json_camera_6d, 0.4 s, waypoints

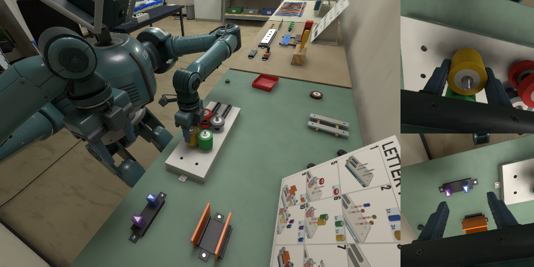R -182 31 409, 5 71 70, 43 -65 62, 62. L -30 2 648, 4 71 70, 44 -65 63, 52. Base. Camera 542, -5 -71 -70
{"right": {"position": [-0.182, 0.031, 0.409], "rotation": [-0.900, -0.276, 0.337, 0.433, -0.650, 0.624], "gripper": 0.062}, "left": {"position": [-0.030, 0.002, 0.648], "rotation": [-0.898, -0.281, 0.337, 0.437, -0.645, 0.627], "gripper": 0.052}, "base": [0.000, 0.000, 0.000]}

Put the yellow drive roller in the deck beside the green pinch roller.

{"right": {"position": [-0.182, 0.031, 0.409], "rotation": [-0.900, -0.276, 0.337, 0.433, -0.650, 0.624], "gripper": 0.062}, "left": {"position": [-0.030, 0.002, 0.649], "rotation": [-0.902, -0.275, 0.332, 0.429, -0.648, 0.630], "gripper": 0.067}, "base": [0.000, 0.000, 0.000]}
